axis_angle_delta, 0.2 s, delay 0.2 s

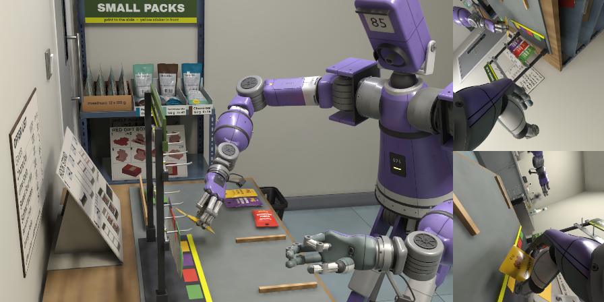R 568 -269 82, 64 -8 -77, 45 85 28, 63, tips 15 6 124, 24 84 125, 7 85 125, -10 40 63. L 766 267 252, 99 -11 11, 10 99 11, 40, tips 15 -19 125, 24 -74 125, 7 -74 125, -10 -40 66. Base. Camera 1473 853 757, -63 -71 -31, -75 66 2

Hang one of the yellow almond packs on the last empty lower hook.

right position: -0.8 3.4 5.4; rotation: -0.91 -0.37 -0.19 20.3; gripper: 6.0; thumb: 0.0 0.3 0.0; index: 0.0 -0.1 0.0; middle: 0.0 -0.2 0.0; ring: 0.0 0.0 0.0
left position: 0.0 0.0 0.0; gripper: 4.0; thumb: -0.1 0.0 0.0; index: 0.0 0.0 0.0; middle: 0.0 0.0 0.0; ring: 0.0 0.0 0.0
base: 0.0 0.0 0.0
